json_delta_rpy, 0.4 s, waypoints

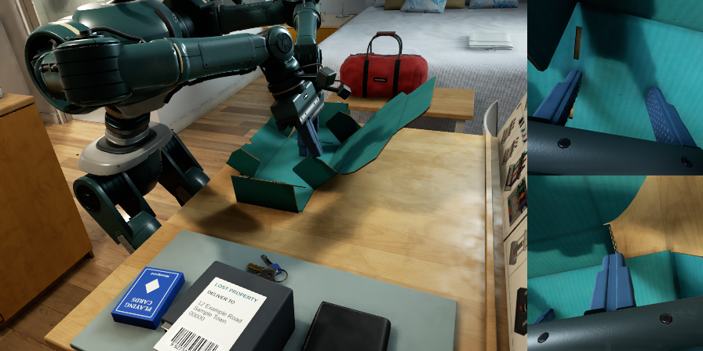R 527 -117 97, 36 2 -93, 2 -100 -1, 0. L 451 60 15, 1 0 -100, -1 -100 0, 68. Base. Camera 743 -763 450, -39 77 -51, 91 41 -8

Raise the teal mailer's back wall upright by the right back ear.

{"right": {"position": {"x": -32.5, "y": -0.6, "z": -18.9}, "rotation": {"roll": 0.0, "pitch": -4.2, "yaw": 0.0}}, "left": {"position": {"x": -0.2, "y": 1.3, "z": -16.0}, "rotation": {"roll": 0.1, "pitch": 0.3, "yaw": 0.1}}, "base": {"forward": 0.0, "left": 0.1, "turn_left": 0.0}}
